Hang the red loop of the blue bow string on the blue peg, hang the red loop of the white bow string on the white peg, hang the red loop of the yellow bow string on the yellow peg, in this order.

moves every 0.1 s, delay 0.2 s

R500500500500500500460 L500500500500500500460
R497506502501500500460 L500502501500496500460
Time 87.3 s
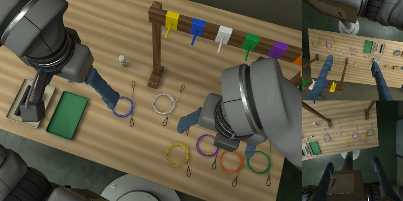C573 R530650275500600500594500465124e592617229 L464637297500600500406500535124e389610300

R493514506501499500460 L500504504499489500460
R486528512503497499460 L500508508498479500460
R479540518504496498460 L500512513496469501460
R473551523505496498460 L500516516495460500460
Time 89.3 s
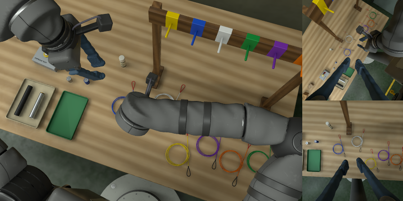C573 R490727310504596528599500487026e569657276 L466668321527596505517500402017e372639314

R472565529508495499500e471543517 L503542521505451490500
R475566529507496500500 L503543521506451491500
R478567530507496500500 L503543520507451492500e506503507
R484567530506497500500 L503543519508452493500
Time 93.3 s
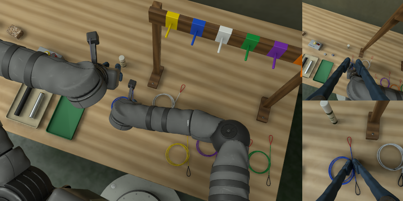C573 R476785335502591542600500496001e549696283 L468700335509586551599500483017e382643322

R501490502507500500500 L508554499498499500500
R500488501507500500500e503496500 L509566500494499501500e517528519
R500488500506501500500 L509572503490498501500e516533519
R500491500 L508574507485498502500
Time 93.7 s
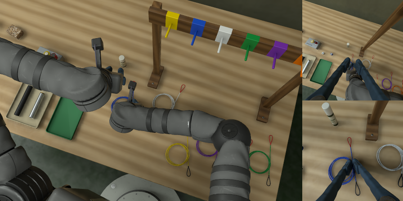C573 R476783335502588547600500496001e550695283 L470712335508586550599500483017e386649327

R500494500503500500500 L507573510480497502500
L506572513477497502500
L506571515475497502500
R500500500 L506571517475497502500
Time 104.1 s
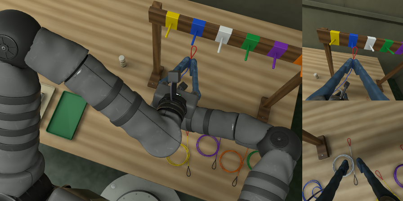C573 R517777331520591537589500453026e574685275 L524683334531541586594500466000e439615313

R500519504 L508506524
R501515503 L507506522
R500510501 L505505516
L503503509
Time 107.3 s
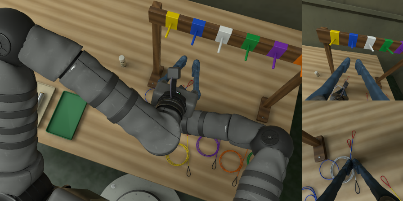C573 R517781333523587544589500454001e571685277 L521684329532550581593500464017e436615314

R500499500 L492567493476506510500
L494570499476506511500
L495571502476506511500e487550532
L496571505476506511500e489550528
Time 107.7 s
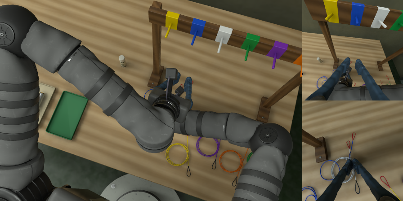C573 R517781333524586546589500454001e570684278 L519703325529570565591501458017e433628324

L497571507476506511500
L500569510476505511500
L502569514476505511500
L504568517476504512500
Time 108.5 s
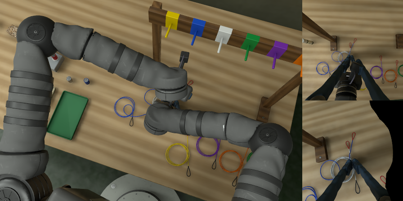C573 R517781333524586545589500454001e570684278 L519745333511598519586501449017e434658337

L508569524484501509500
L507562522489500506500
L506551518493500504500
L504536513
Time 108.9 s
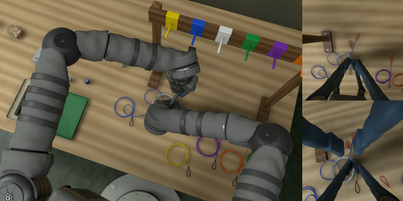C573 R517781333524586545589500454001e570684278 L522766340500600500585500448017e443673337

L503521508
hold
hold
L500501501
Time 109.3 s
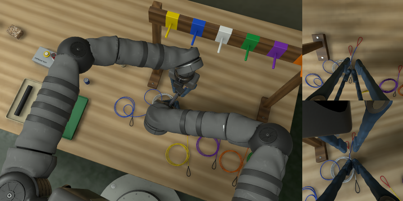C573 R517781333524586545589500454001e570684278 L523775343498600497585500448017e447680336

hold
hold
hold
hold
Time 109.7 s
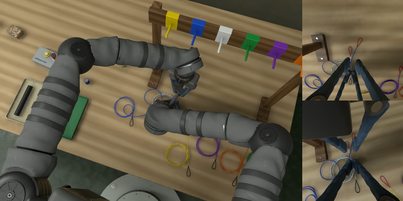C573 R517781333524586545589500454001e570684278 L523776344498600497585500448017e447680336

hold
hold
hold
hold
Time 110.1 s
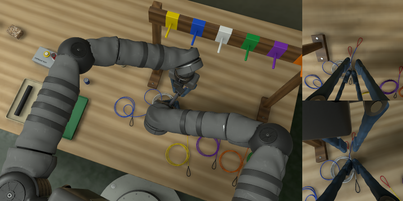C573 R517781333524586545589500454001e570684278 L523776344498600497585500448017e447680336

hold
hold
hold
hold
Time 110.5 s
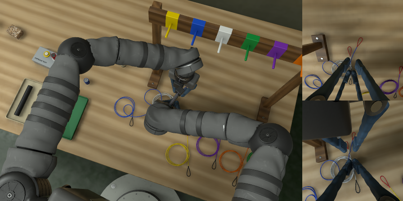C573 R517781333524586545589500454001e570684278 L523776344498600497586500448017e447680336

hold
hold
L498503499500497500500
L496506499500494500500
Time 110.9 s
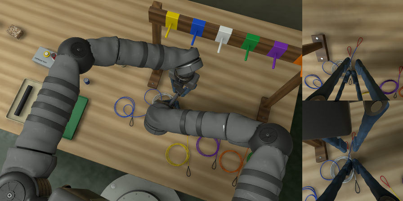C573 R517781333524586545589500454001e570684278 L523776344498600497586500448017e447680336

L494509498500490500500
L493511498500489500500
L494514498500489500500
L494517498500490500500
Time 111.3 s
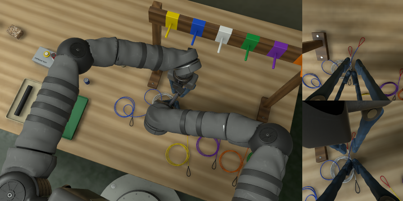C573 R517781333524586545589500454001e570684278 L522778343498600497589500455017e446682336

L496520498
L498520499500496500500
L499515500
hold
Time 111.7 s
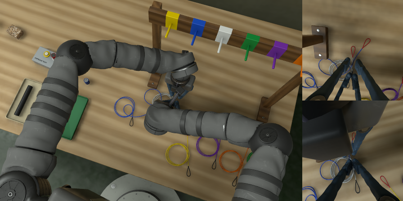C573 R517781333524586545589500454001e570684278 L520783343499600497593500463017e445685336

hold
hold
hold
hold
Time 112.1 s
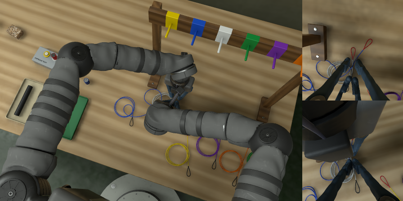C573 R517781333524586545589500454001e570684278 L520785343499600497593500464017e445687336

hold
L500501500500500500483
hold
hold
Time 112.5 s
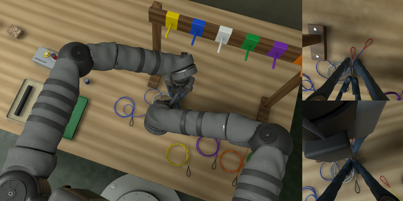C573 R517781333524586545589500454001e570684278 L520785343499600497593500464017e445686336

hold
hold
hold
hold
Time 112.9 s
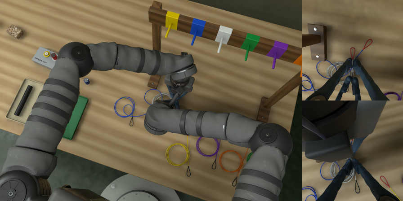C573 R517781333524586545589500454001e570684278 L520786343498600497593500464001e445687336

hold
hold
hold
hold
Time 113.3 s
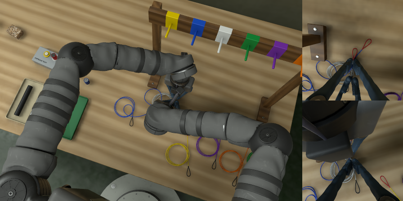C573 R517781333524586545589500454001e570684278 L520786343499600497593500464001e445687336

hold
hold
hold
hold
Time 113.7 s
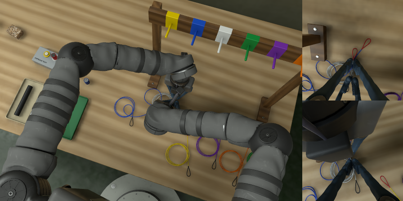C573 R517781333524586545589500454001e570684278 L520786343499600497593500464001e445687336

hold
hold
hold
hold
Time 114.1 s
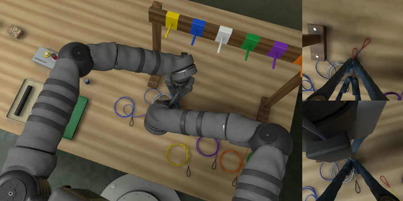C573 R517781333524586545589500454001e570684278 L520786343499600497593500464001e445687336

hold
hold
hold
hold
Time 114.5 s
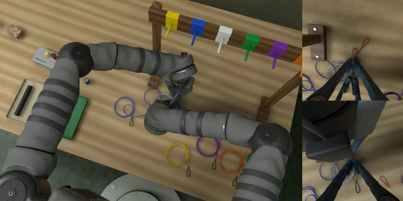C573 R517781333524586545589500454001e570684278 L520786343499600497593500464001e445687336

hold
R500500500500500500525
hold
hold
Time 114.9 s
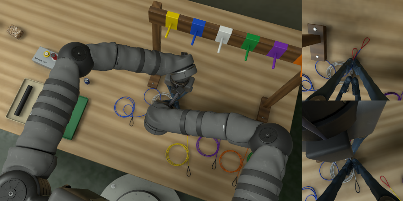C573 R517781333524586545589500454001e570684278 L520786343499600497593500464001e445687336

hold
hold
hold
hold
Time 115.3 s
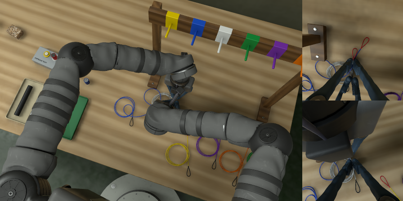C573 R517781333524586545589500454001e570684278 L520786343499600497593500464001e445687336

hold
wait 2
R500496499 L500499500
R500482494
R503468487 L500497500
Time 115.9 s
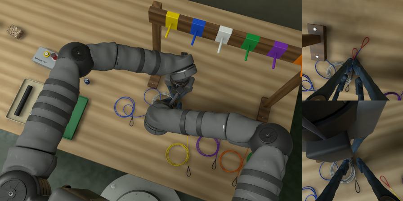C573 R517781333524586545589500454026e570684278 L520786343499600497593500464001e445687336

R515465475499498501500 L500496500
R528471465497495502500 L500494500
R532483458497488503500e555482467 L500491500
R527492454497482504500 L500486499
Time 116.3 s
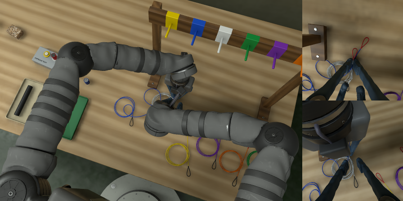C573 R519772328523586546589500454026e576676275 L520785343499600497593500464001e445686336

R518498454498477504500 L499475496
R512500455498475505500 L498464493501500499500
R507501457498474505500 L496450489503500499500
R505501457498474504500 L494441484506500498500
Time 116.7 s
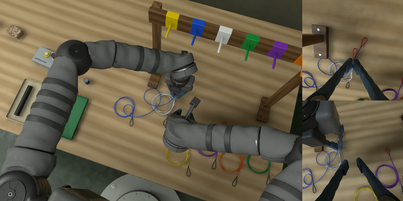C573 R527769315511588547596503471026e593673263 L520780342499600497593500464003e443682337

R504501459498474504500 L493433480510500496500
R504502459498475504500 L492430478515500495500
R503502459497475504500e533499456 L491428476519500493500
R503503459497475504500e532505453 L492429475522500492500
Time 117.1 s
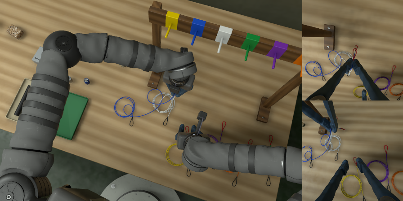C573 R529770302495589546600507499026e604672250 L518762338502600504593500464000e437669338

R503503460497475504500e530509451 L492430476524499492500
R503504463497476504500e526510454 L494430477524499491500
R503507470497480503500e519510463 L499430478525499492500e505440480
R502509478498486502500e513510474 L506429479525499491500e514439475
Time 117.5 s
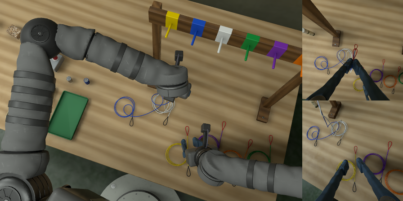C573 R530771289479589540596511525026e613674236 L516740330511596527593499464000e432652335

R501508487 L516428481524499492500
R501505493499496501500 L524428483524499492500
L531429486523499492500
L536432489523499492500
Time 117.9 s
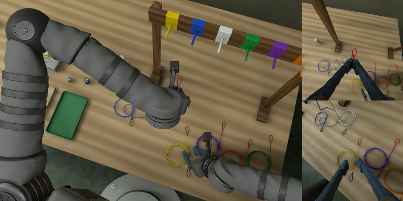C573 R530773283472590535591514539026e616676229 L518718324520584551593499464000e437634327

L537437494524499492500
R500500500 L535443500524499492500
L532450505524500492500
L528458509523500492500
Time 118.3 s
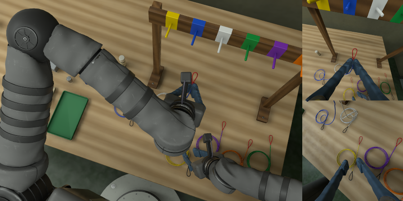C573 R530773282471590534591514540026e616676229 L528698321526567570594500466000e448620315

L522467510520500493500
L517475508516500494500
L510484506510500496500
hold
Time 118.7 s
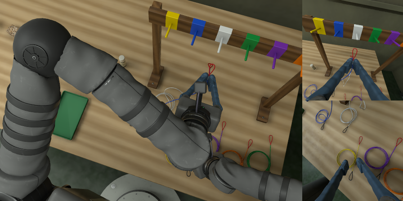C573 R530773282471590534591514540026e616676229 L537685323530547583594500466001e455613305

hold
hold
hold
hold
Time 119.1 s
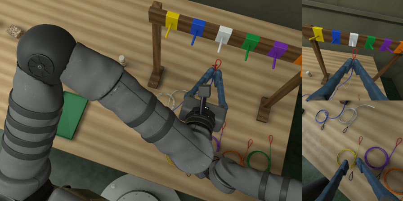C573 R530773282471590534591514540026e616676229 L539682324531541586594500466001e456612304

hold
hold
hold
hold
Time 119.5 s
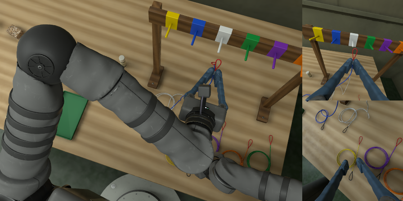C573 R530773282471590534591514540026e616676229 L539682324531541586594500466001e456612304

hold
hold
hold
hold
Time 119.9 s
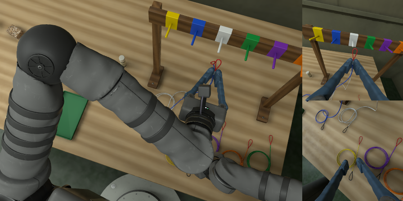C573 R530773282471590534591514540026e616676229 L539682324531541586594500466001e456612304

hold
hold
hold
hold
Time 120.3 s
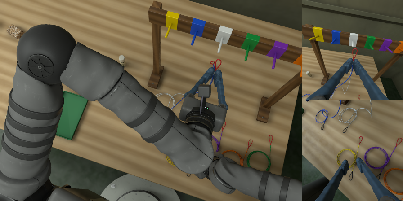C573 R530773282471590534591514540026e616676229 L539682324531541586594500466001e456612304

hold
hold
hold
hold
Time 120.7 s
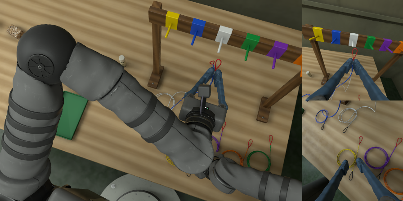C573 R530773282471590534591514540026e616676229 L539682324531541586594500466001e456612304

hold
hold
hold
hold
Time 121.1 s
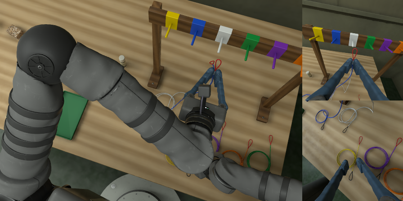C573 R530773282471590534591514540026e616676229 L539682324531541586594500466001e456612304

hold
hold
hold
hold
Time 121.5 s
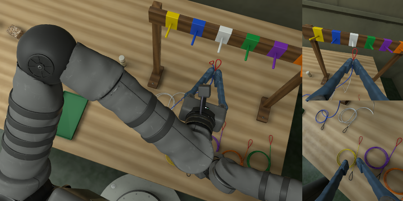C573 R530773282471590534591514540026e616676229 L539682324531541586594500466001e456612304

hold
hold
hold
hold
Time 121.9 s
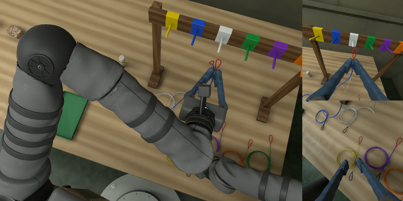C573 R530773282471590534591514540026e616676229 L539682324531541586594500466001e456612304

hold
hold
hold
hold
